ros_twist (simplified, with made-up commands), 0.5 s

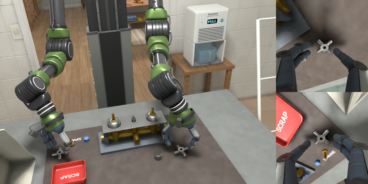R 597 -287 55, -1 -1 -100, -71 -70 2, 57, tips 0 -37 145, 12 36 146, -12 36 147. L 695 140 58, -1 -2 -100, 59 81 -2, 57, tips 0 38 145, 12 -36 147, -12 -37 146. Base. Camera 1346 -131 693, -84 17 -51, 22 98 -4

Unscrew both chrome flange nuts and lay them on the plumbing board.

right_twist: {linear: {x: -0.017, y: 0.172, z: 0.101}, angular: {x: 0.02, y: -0.01, z: -0.25}}
right_gripper: {position: 0.057}
right_thumb: {thumb_x: 0.000, thumb_y: 0.000, thumb_z: 0.000}
right_index: {index_x: 0.000, index_y: 0.000, index_z: 0.000}
right_middle: {middle_x: 0.000, middle_y: 0.000, middle_z: 0.000}
left_twist: {linear: {x: -0.102, y: -0.056, z: 0.159}, angular: {x: 0.01, y: -0.01, z: -0.86}}
left_gripper: {position: 0.058}
left_thumb: {thumb_x: 0.000, thumb_y: 0.000, thumb_z: 0.000}
left_index: {index_x: 0.000, index_y: 0.000, index_z: 0.000}
left_middle: {middle_x: 0.000, middle_y: 0.000, middle_z: 0.000}
cmd_vel: {linear: {x: 0.000, y: 0.000}, angular: {z: 0.000}}
